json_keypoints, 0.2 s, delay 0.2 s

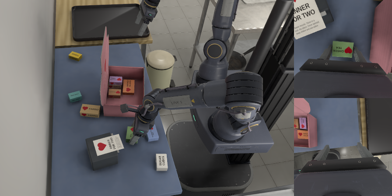R 428 -319 173, 34 3 -94, 9 -100 0, 91. L 470 195 18, 31 -4 -95, -14 -99 0, 67. Base. Camera 523 818 926, -10 -66 -74, -99 7 7
{"right": {"points": [386.5, -322.9, 286.1, 422.5, -263.7, 173.4, 432.5, -374.4, 173.3]}, "left": {"points": [432.6, 200.4, 132.0, 463.7, 152.0, 18.0, 475.8, 238.1, 17.9]}, "base": [0.0, 0.0, 0.000]}

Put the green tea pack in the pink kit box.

{"right": {"points": [386.7, -322.9, 286.0, 422.7, -263.7, 173.4, 432.7, -374.3, 173.3]}, "left": {"points": [432.9, 200.3, 132.6, 464.4, 154.8, 18.7, 475.6, 235.0, 18.6]}}
